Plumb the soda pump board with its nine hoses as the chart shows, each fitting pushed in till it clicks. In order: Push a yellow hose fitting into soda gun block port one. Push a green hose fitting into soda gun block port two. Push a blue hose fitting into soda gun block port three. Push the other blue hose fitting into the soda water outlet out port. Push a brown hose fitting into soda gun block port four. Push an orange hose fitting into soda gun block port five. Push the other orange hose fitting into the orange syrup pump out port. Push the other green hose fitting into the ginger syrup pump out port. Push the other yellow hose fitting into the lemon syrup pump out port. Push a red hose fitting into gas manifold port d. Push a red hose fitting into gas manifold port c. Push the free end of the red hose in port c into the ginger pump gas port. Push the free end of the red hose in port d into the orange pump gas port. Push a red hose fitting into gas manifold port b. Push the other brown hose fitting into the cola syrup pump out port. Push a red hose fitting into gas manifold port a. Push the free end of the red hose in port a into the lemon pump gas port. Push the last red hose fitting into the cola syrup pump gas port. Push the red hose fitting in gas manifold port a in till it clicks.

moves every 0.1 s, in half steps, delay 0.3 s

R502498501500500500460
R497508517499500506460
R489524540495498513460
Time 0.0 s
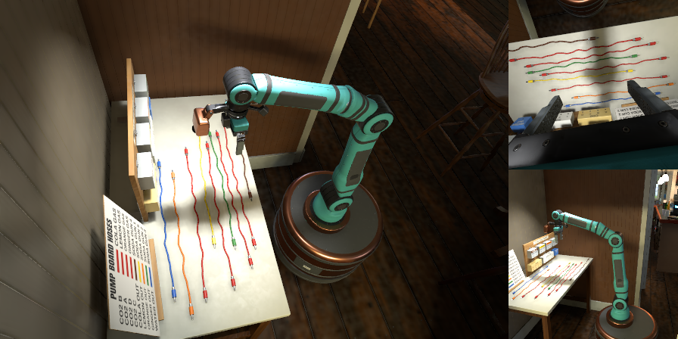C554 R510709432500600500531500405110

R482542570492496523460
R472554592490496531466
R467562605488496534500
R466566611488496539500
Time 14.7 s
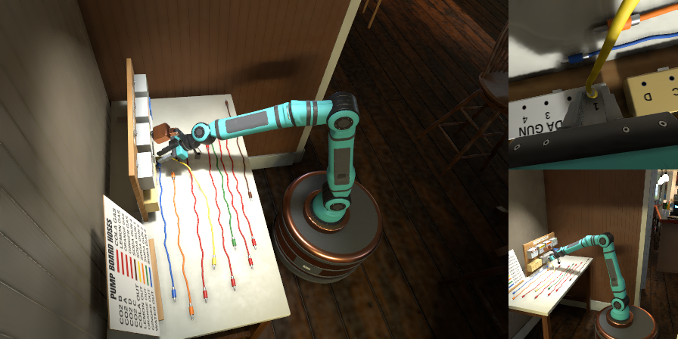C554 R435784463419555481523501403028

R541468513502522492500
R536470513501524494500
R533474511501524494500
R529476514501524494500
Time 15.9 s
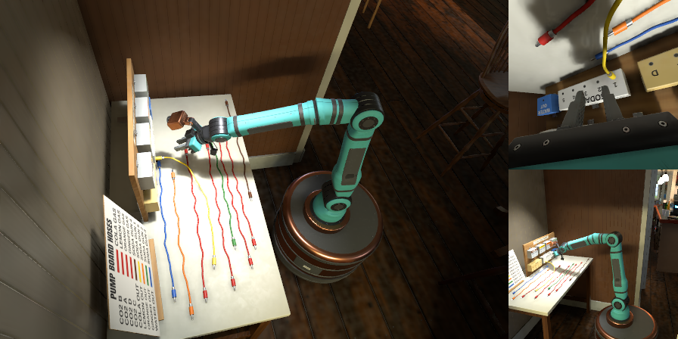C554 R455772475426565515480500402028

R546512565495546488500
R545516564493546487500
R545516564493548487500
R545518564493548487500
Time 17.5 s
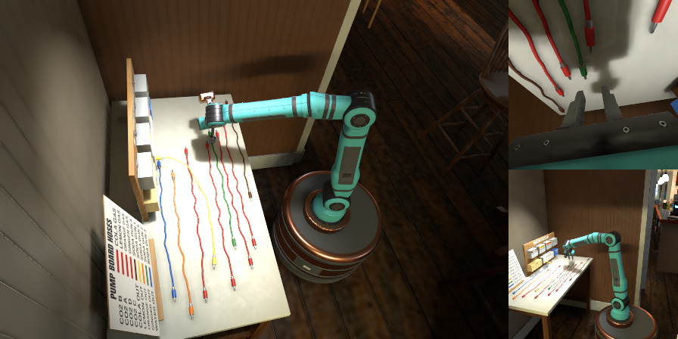C554 R483786515485586549404499471028

hold
hold
R501512498516500504500
R503526499530500508500
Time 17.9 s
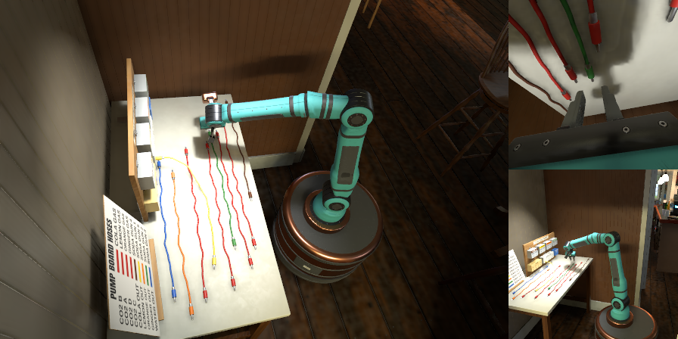C554 R485789517488586549403500476028

R503536499543500510500
R502536501546500512500
R501536503548500513500
R501536503546500512500
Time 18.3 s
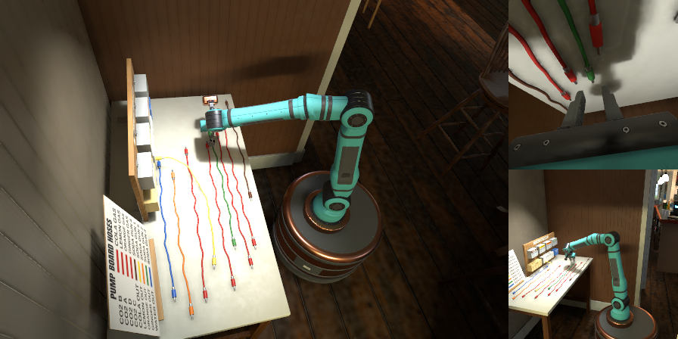C554 R485792517485578560403500476028

R502532501532500509500
R502526501518500505500
R503516499
R503508499
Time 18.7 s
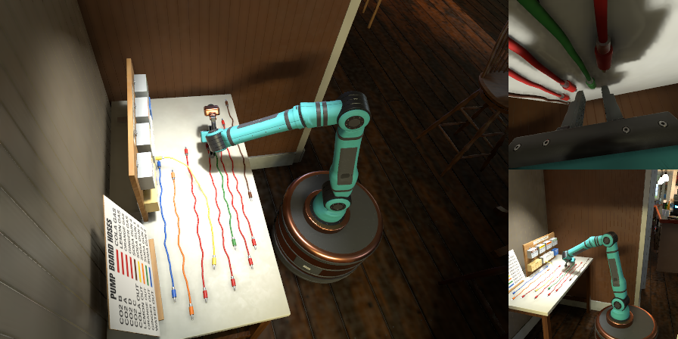C554 R485799518481559578403500476028

hold
hold
R503498499500500500472
hold
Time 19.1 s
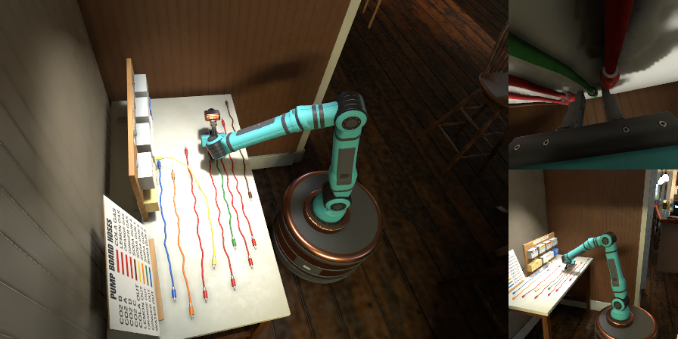C554 R485802518480557580403500476028

hold
hold
R500494500
R501478498500498500500
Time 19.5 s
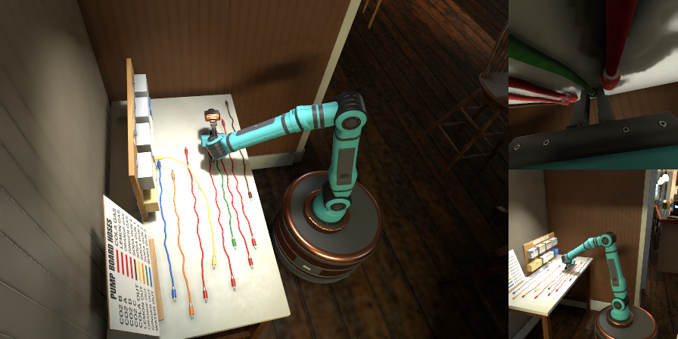C554 R485802518480557580403500476012

R499460497500494500500
R496444491500482500500
R489438483500468500500
R483438472499458502500
R479442463499454502500
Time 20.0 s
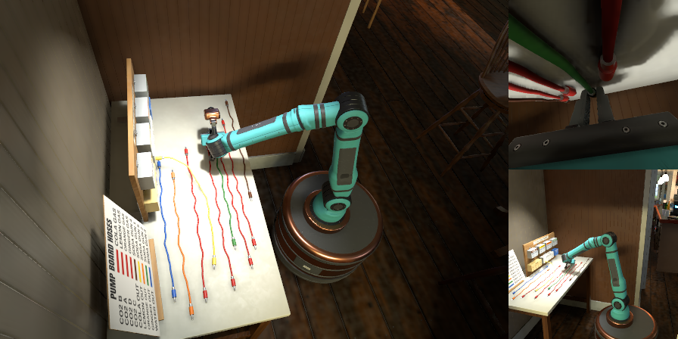C554 R484796517476557578404500471012

R474450456499452502500
R471456450499452502500
R468462446500452500500
R469464441499452502500
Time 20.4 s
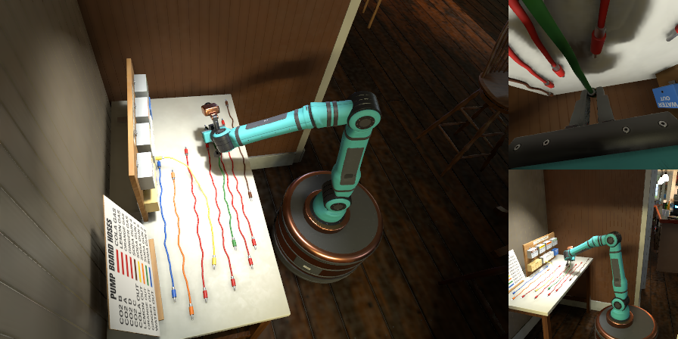C554 R480787511456557569415500447012

R467470440499452502500
R465472439499452502500
R460478441499452502500
R457484442500452500500
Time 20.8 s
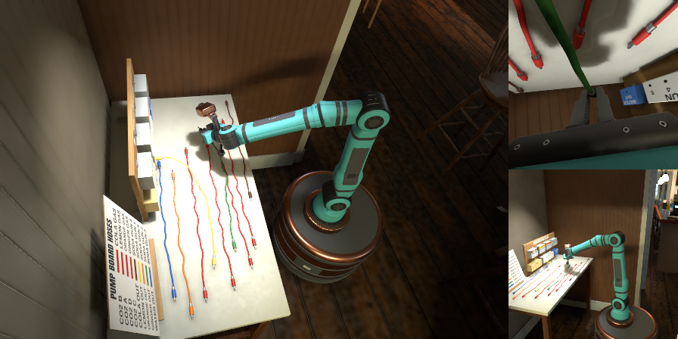C554 R474781502439557555433500426012

R453490444500452500500
R449494447499452502500
R449500451499452502500
R448504457499454502500
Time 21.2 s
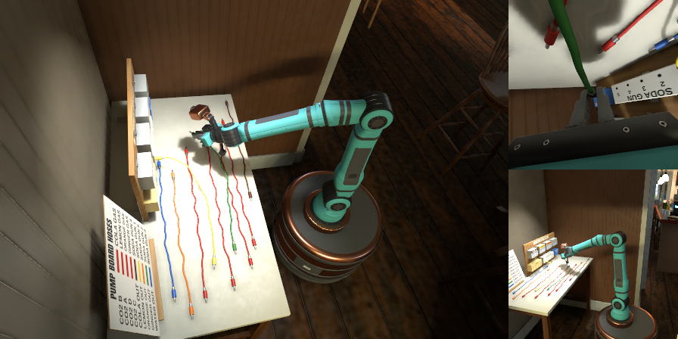C554 R467779494428557539453501412013

R456506464497460501500
R463504472499468502500
R470504479499474502500
R474502481499478502500
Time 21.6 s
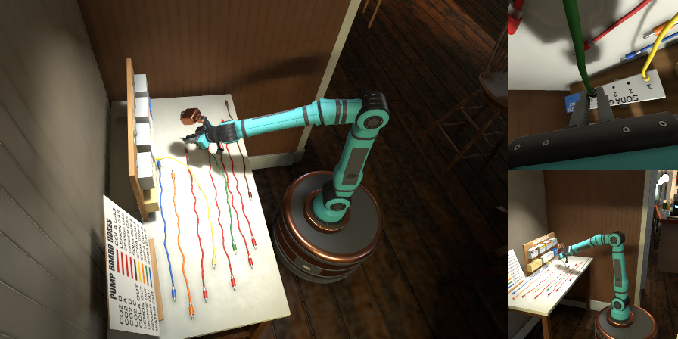C554 R459780486420558518478500402013

R476502482500478500500
R476502482500478500500
R475504484500478500500
R473504483500478500500
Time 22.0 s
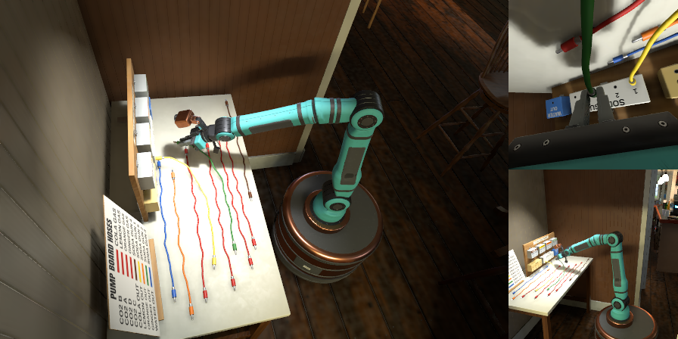C554 R453780483418557507492500400013

R469504481500474500500
R463506477499466502500
R455510475499464502500
R452508476499472502500
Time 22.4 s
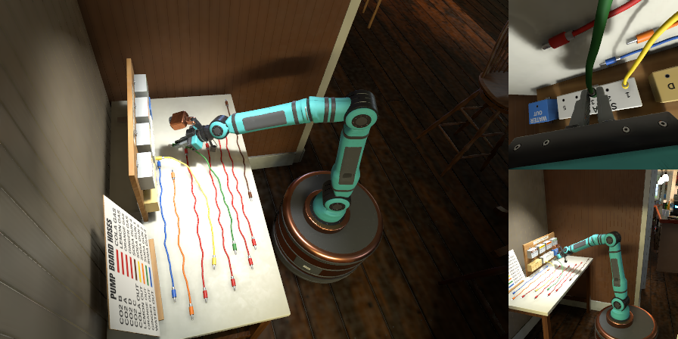C554 R449782480418558496505500400013

R460506482501484503500
R476502489
hold
hold
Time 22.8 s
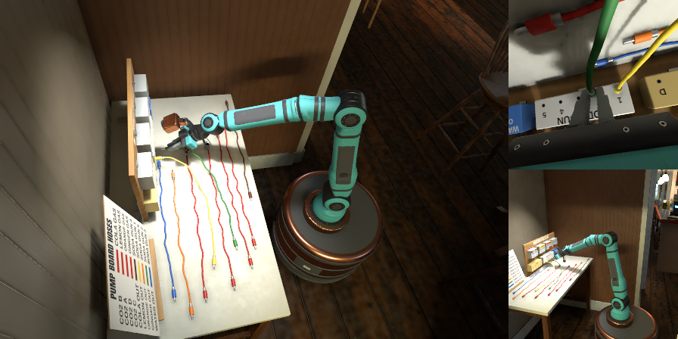C554 R440784476420557482522500402013

hold
R492496498499498502500
R483496497498498503500
R477496496
R476494494
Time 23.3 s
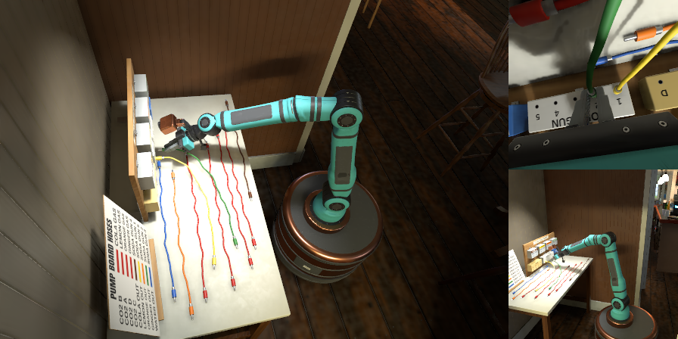C554 R439784476420557482522500403013

R477494492
R477496492
R474498493499500502500
R471498491
